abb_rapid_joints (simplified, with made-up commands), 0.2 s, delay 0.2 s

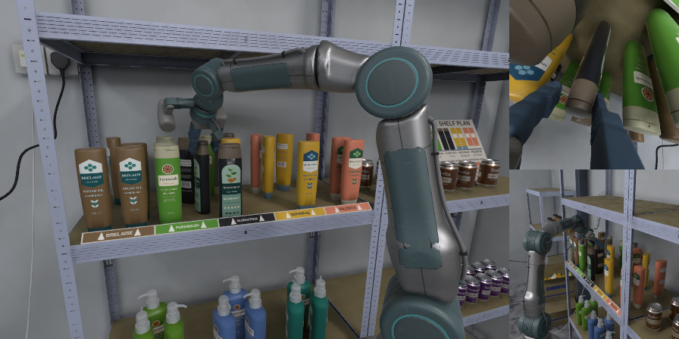R joints -42 6 86 -26 52 40, 540 345 1212, 67 14 -73, -20 98 0, 52. Torso joints 43. Base. Camera -295 415 1333, 93 -29 -22, -29 -96 1
MoveAbsJ [-42.2,6.4,85.7,-26.3,51.9,40.3], v10, fine, tool0;
g_MoveTo 52.5;
Set_torso [43.5];
Set_base [0.0,0.0,0.0];

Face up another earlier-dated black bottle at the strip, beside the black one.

MoveAbsJ [-42.1,6.6,85.3,-26.0,52.4,39.8], v10, fine, tool0;
g_MoveTo 12.5;
